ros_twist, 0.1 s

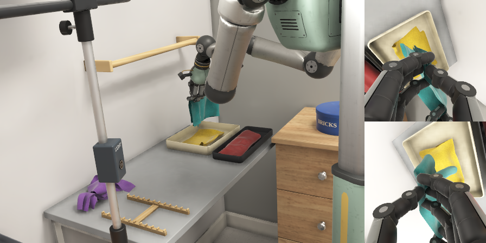R 688 -33 986, 42 17 -89, -90 -6 -44, 0, tips 0 -10 144, 23 -3 143, 0 7 147, -23 -3 146. L 649 92 985, 42 6 -91, 91 -5 42, 0, tips 0 9 144, 23 4 143, 0 -9 148, -23 4 145. Base. Camera -725 852 1393, 85 -43 -31, -48 -87 -9

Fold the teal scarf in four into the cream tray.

right_twist: {linear: {x: 0.000, y: 0.000, z: 0.000}, angular: {x: 0.00, y: 0.00, z: 0.00}}
right_gripper: {position: 0.000}
right_thumb: {thumb_x: 0.000, thumb_y: 0.000, thumb_z: 0.000}
right_index: {index_x: 0.000, index_y: 0.000, index_z: 0.000}
right_middle: {middle_x: 0.000, middle_y: 0.000, middle_z: 0.000}
right_ring: {ring_x: 0.000, ring_y: 0.000, ring_z: 0.000}
left_twist: {linear: {x: 0.000, y: 0.000, z: 0.000}, angular: {x: 0.00, y: 0.00, z: 0.00}}
left_gripper: {position: 0.000}
left_thumb: {thumb_x: 0.000, thumb_y: 0.000, thumb_z: 0.000}
left_index: {index_x: 0.000, index_y: 0.000, index_z: 0.000}
left_middle: {middle_x: 0.000, middle_y: 0.000, middle_z: 0.000}
left_ring: {ring_x: 0.000, ring_y: 0.000, ring_z: 0.000}
cmd_vel: {linear: {x: 0.000, y: 0.000}, angular: {z: 0.00}}
